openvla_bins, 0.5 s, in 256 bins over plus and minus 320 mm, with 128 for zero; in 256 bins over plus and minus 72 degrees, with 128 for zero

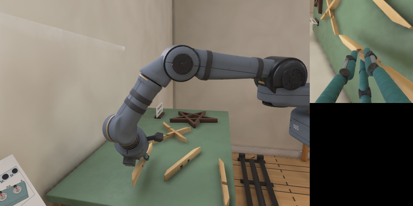R -45 200 905, 17 44 88, 79 47 -39, 19. Base. Camera 486, -3 -97 -24

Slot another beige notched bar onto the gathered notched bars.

128 128 128 128 128 128 0 120 102 128
